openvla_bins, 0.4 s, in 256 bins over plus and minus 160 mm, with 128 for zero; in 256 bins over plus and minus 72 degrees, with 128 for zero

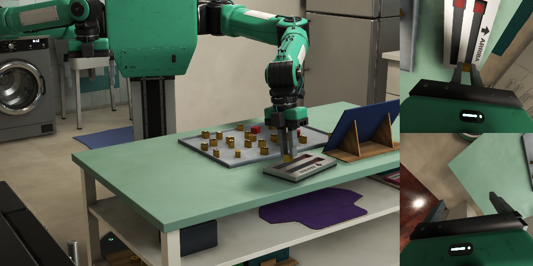R -311 -147 1726, 2 96 29, 99 -6 11, 110. L 239 50 1619, 11 97 20, 69 7 -72, 20. Base. Camera 1450, -2 -96 -29

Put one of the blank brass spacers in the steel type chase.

128 128 128 128 128 128 255 129 133 126 128 127 128 1 128 128 128
